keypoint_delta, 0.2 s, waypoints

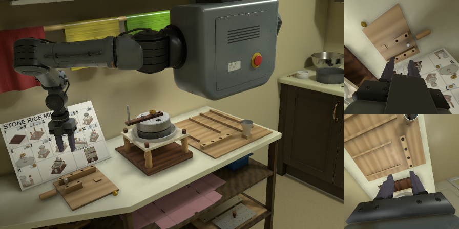R 138 503 1497, 0 100 0, 45 0 -89, 44. L -467 591 1168, 1 100 -1, -100 1 5, 38. Base. Camera 776, -2 37 93, 100 6 0

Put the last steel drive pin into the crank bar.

R500500500 L474577482498499494498500509 B500500500
